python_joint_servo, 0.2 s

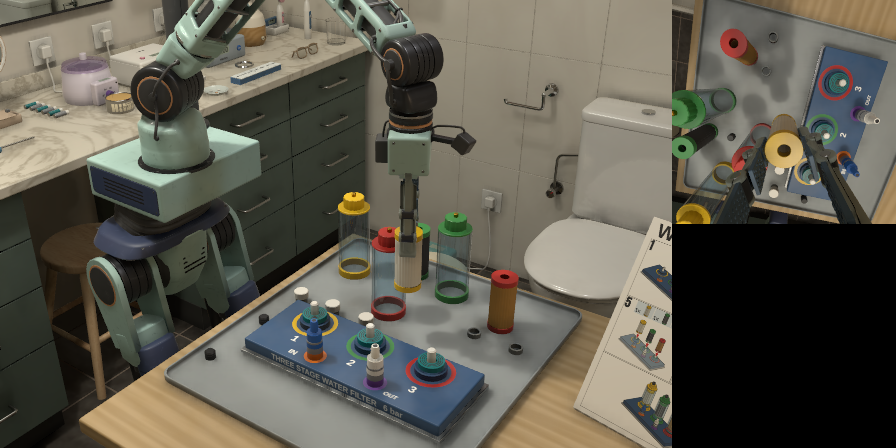R joints -21 37 -34 85 22 64 -47, 581 -17 195, 1 0 -100, 49 -87 0, 41. Torso joints 435. Base. Camera 1167 -946 794, -55 70 -47, 79 61 -2
arm.servo_j([-0.365, 0.650, -0.594, 1.491, 0.393, 1.112, -0.822])
arm.gripper.move(0.041)
torso.move(0.435)
base.move(0.000, 0.000, 0.000)

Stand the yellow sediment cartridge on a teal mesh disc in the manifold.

arm.servo_j([-0.361, 0.560, -0.626, 1.614, 0.363, 1.084, -0.879])
arm.gripper.move(0.038)
